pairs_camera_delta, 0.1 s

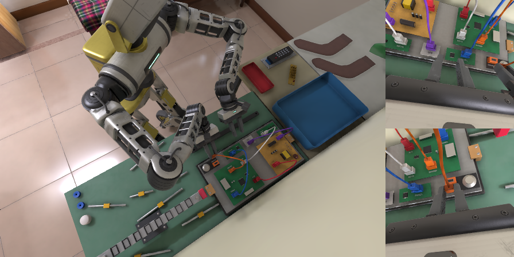R 86 110 798, 36 83 42, -85 47 -21, 18. L 199 14 806, 36 83 42, -86 47 -21, 28. Base. Camera 1631, 3 -36 -93

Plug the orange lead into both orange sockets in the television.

R: position x=+1 y=+2 z=-1 grip=-18 | L: position x=+0 y=+0 z=+0
